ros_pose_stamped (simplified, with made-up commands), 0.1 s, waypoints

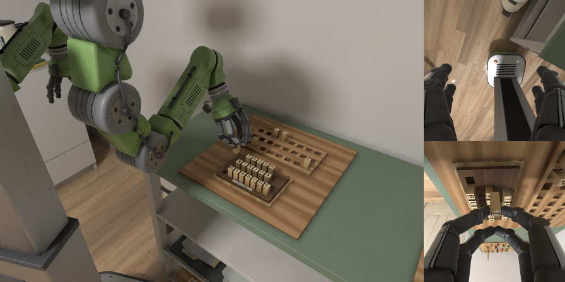R 341 -411 122, -19 -45 -87, 91 -42 1, 12, tips 19 -12 146, 18 16 146, -18 6 146, -18 -6 146. L 359 148 192, 0 0 -100, 0 -100 0, 126, tips 18 74 147, 18 -74 147, -18 -74 147, -18 74 147. Base. Camera -405 -518 665, 79 21 -58, 24 -97 -2
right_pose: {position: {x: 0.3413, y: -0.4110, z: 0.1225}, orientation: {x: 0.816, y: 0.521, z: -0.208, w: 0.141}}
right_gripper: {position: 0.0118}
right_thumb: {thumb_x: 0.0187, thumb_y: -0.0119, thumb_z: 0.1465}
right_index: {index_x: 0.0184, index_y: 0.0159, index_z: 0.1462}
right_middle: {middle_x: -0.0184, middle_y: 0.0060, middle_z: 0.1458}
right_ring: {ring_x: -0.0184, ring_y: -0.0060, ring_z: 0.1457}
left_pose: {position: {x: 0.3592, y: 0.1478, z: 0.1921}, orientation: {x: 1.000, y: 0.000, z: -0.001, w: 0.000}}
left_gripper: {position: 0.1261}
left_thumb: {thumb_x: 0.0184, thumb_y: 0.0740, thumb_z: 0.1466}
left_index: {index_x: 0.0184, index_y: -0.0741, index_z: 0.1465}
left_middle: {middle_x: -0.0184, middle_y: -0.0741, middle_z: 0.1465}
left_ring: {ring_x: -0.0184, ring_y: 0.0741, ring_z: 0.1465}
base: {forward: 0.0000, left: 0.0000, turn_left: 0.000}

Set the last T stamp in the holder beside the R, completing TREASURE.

right_pose: {position: {x: 0.2997, y: -0.3872, z: 0.1143}, orientation: {x: 0.816, y: 0.520, z: -0.210, w: 0.138}}
right_gripper: {position: 0.0000}
right_thumb: {thumb_x: 0.0187, thumb_y: -0.0054, thumb_z: 0.1436}
right_index: {index_x: 0.0184, index_y: 0.0070, index_z: 0.1433}
right_middle: {middle_x: -0.0184, middle_y: -0.0015, middle_z: 0.1425}
right_ring: {ring_x: -0.0184, ring_y: 0.0010, ring_z: 0.1428}
left_pose: {position: {x: 0.3589, y: 0.1473, z: 0.1924}, orientation: {x: 1.000, y: 0.000, z: 0.000, w: 0.001}}
